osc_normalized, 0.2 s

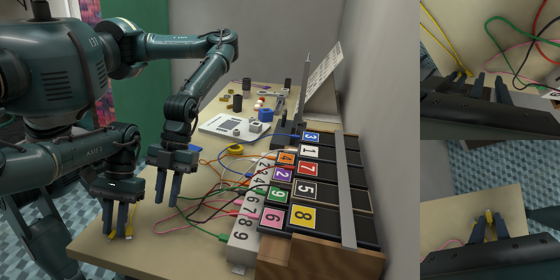R 334 -130 15, 10 -38 -92, -96 -27 0, 21. L 409 -34 64, 8 -42 -90, 99 17 1, 24. Base. Camera 789 -468 503, -47 76 -45, 85 52 1

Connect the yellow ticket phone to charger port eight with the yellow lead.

[0.000, 0.000, 0.000, 0.000, 0.000, 0.000, 0.97, 0.000, 0.000, 0.000, 0.000, 0.000, 0.000, 0.56, 0.000, 0.000, 0.000]
